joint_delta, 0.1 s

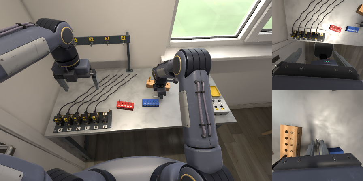R joints -12 61 -19 79 -19 45 111, 556 -212 14, -1 -17 -98, -100 7 0, 20. L joints -22 10 -4 97 -19 80 22, 403 181 332, 0 0 -100, 0 -100 0, 110. Torso joints 540. Camera 48 -6 747, 61 -5 -79, -8 -100 0

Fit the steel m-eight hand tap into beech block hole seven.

R528486524505514491472500 L500500500500500500501500
